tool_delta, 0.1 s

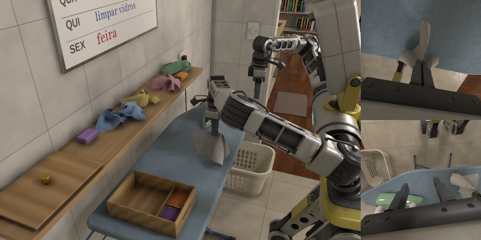R 317 541 1162, 0 100 0, -22 0 -98, 58. L 125 637 1002, 0 100 -1, 39 0 92, 2. Base. Camera 1653, -1 50 87, 100 2 0

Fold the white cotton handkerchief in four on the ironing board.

R500500500 L500500500500500500499
